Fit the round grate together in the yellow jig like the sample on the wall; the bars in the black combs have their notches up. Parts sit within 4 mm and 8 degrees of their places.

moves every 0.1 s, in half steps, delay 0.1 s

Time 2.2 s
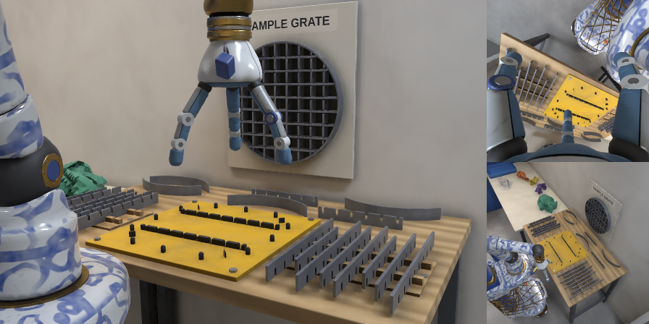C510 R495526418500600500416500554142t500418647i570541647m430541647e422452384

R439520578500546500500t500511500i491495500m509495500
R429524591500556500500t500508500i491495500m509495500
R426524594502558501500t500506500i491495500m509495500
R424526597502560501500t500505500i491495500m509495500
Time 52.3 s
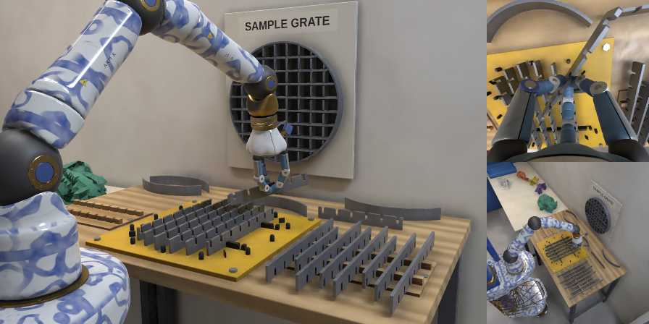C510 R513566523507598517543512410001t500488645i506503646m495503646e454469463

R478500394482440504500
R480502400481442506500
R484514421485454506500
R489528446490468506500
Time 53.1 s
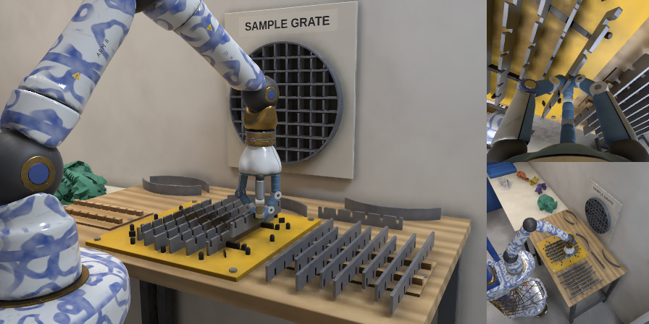C510 R507574494498600501586502448001t500488645i506503646m495503646e456463452

hold
hold
hold
hold
R501510498502500501500
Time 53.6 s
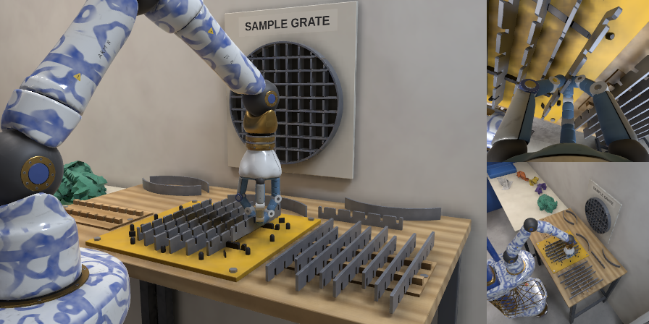C510 R507575494498600501586502448001t500488645i506503646m495503646e456463453

R501524498
R503528499
R500524500
R500514500
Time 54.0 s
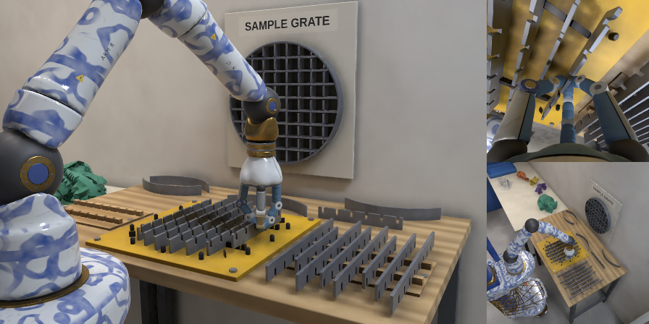C510 R507579493497600502586503448001t500488645i506503646m495503646e458465454

hold
hold
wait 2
Rt500512494i484491489m516491489
R500494500t500504498i494497497m506497497
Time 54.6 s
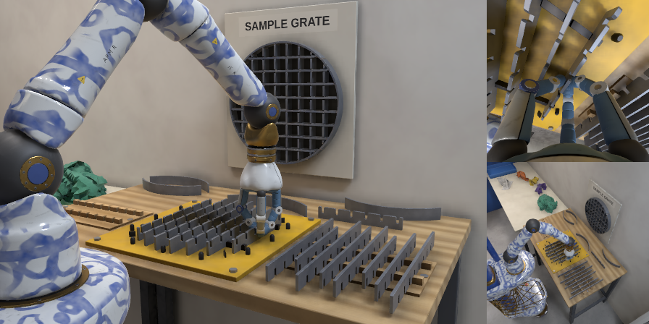C510 R507581493497600502586503448001t500488645i506503646m495503646e458466455

R498476499t500499500i501500500m499500500
R502458501500502500500t500499500i501500500m499500500
R520444509504516497500t500499499i501501499m499501499
R541442520506534497500t500498499i502501499m498501499
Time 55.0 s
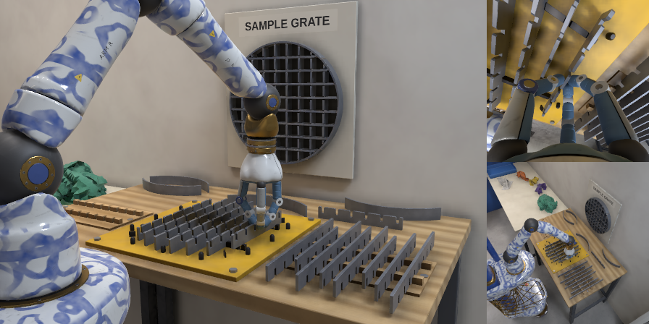C510 R508575494498600502585503447005t500486646i508504646m493504646e457464453

R562462529508550498500t500492500i509505500m491506500
R574488536511560497500t500490502i512507501m488507501e531528519
R579502539511562497500t500493501m489506501e538536523
R581504540513564498500t500498501
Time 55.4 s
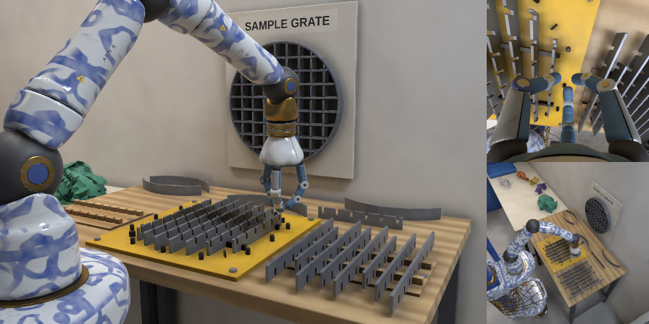C510 R521568500502600509559506420023t500478646i516509646m485509646e459466454

R581504540514564499500
R582504538516564500500
R581502540518564501500
R581502540520564502500
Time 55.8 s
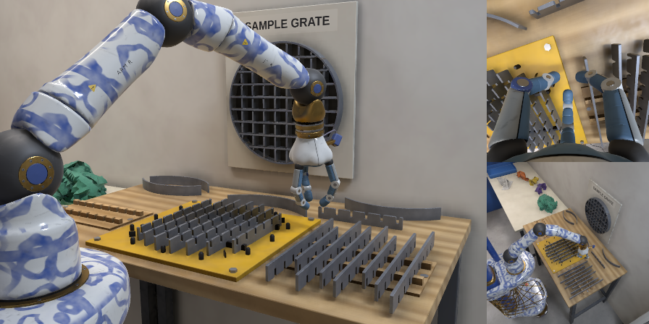C510 R539569509507598516517515402030t500477647i520511647m480511647e467476460

R581504540519564503500
R582506538520564504500
R581510540520560504500
R573518538518552505500
